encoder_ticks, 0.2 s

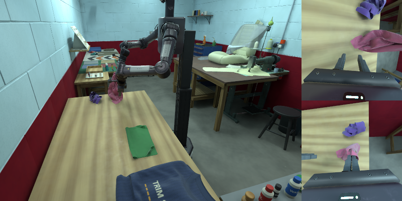R joints 50 38 -65 103 -61 -39 111, 520 -62 1034, 41 26 -87, 34 -93 -12, 2. L joints 13 41 -25 92 -65 -22 101, 468 174 934, 21 -46 -86, 6 -87 48, 38. Torso joints 911. Base. Camera 267 1471 1463, -4 -91 -42, -100 4 0
2619,2485,1305,3222,1354,1605,3314,2,2194,2513,1759,3100,1313,1792,3200,38,911,0,0,2048

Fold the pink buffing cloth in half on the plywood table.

2624,2512,1333,3305,1363,1585,3356,2,2138,2546,1808,3130,1334,1857,3197,38,912,0,0,2048
